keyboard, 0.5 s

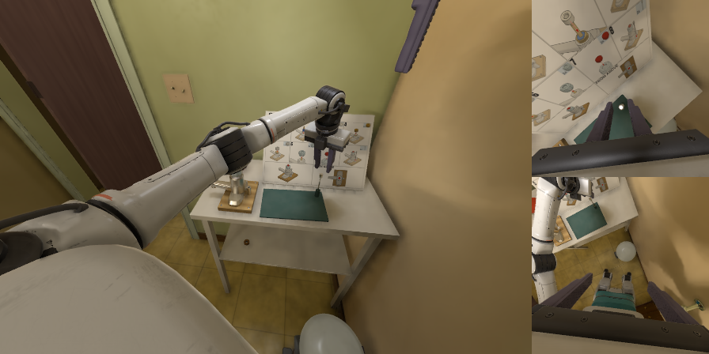R 185 9 152, 0 100 0, 79 0 -62, 128. L 214 365 552, 18 96 23, 77 0 -64, 34. Base. Head 38 37. Camera 515, 0 60 80, 100 0 0

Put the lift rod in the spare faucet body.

L> d1 f31 w1
